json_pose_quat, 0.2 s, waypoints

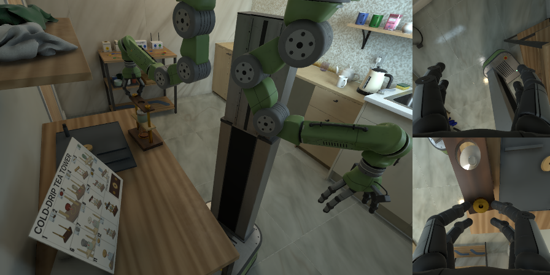R 72 -646 256, -1 0 -100, 91 -41 0, 36, tips 18 -26 147, 18 26 146, -18 26 146, -18 -25 146. L 53 463 237, 0 0 -100, 67 -74 0, 126, tips 18 74 147, 18 -74 147, -18 -74 147, -18 74 147. Base. Camera 722 396 791, -65 -51 -57, -65 76 7
{"right": {"position": [0.072, -0.646, 0.256], "rotation": [0.000, 0.839, 0.544, -0.004], "gripper": 0.036, "thumb": [0.018, -0.026, 0.147], "index": [0.018, 0.026, 0.146], "middle": [-0.018, 0.026, 0.146], "ring": [-0.018, -0.025, 0.146]}, "left": {"position": [0.053, 0.463, 0.237], "rotation": [0.000, 0.933, 0.361, 0.000], "gripper": 0.126, "thumb": [0.018, 0.074, 0.147], "index": [0.018, -0.074, 0.147], "middle": [-0.018, -0.074, 0.147], "ring": [-0.018, 0.074, 0.147]}, "base": [0.000, 0.000, 0.000]}

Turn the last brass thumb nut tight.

{"right": {"position": [0.080, -0.647, 0.257], "rotation": [0.001, 0.673, 0.740, -0.004], "thumb": [0.018, -0.026, 0.146]}, "left": {"position": [0.053, 0.462, 0.238], "rotation": [0.001, 0.933, 0.361, 0.002]}, "base": [0.000, 0.000, -0.001]}
